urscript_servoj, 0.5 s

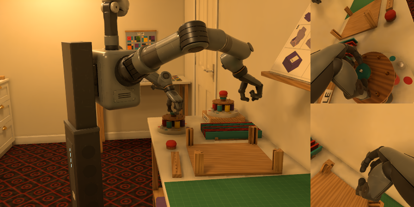R joints 116 94 -120 105 -102 53 -121, 569 -332 245, 0 0 -100, 94 -35 0, 5, tips 17 31 108, 25 61 109, 6 44 75, -13 41 66. L joints 71 82 -98 107 -48 35 107, 458 160 92, 0 -1 -100, -17 98 -1, 21, tips 17 -21 107, 26 -71 109, 6 -45 64, -13 -42 57. Torso joints 660. Base. Camera -429 -1401 560, 43 88 -22, 90 -45 -2
servoj([2.0254, 1.6370, -2.0893, 1.8397, -1.7735, 0.9309, -2.1177]) # right
rq_move(242) # right
set_thumb([0.017, 0.031, 0.108]) # right
set_index([0.025, 0.061, 0.109]) # right
set_middle([0.006, 0.044, 0.075]) # right
set_ring([-0.013, 0.041, 0.066]) # right
servoj([1.2343, 1.4360, -1.7162, 1.8742, -0.8336, 0.6038, 1.8671]) # left
rq_move(201) # left
set_thumb([0.017, -0.021, 0.107]) # left
set_index([0.026, -0.071, 0.109]) # left
set_middle([0.006, -0.045, 0.064]) # left
set_ring([-0.013, -0.042, 0.057]) # left
set_torso([0.660])
set_base([0.000, 0.000, 0.0000])

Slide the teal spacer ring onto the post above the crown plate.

servoj([1.2507, 1.4469, -1.7187, 1.8933, -0.8454, 0.6015, 1.8979]) # left
rq_move(193) # left
set_thumb([0.017, -0.020, 0.107]) # left
set_index([0.026, -0.073, 0.109]) # left
set_base([0.000, 0.000, 0.0002])
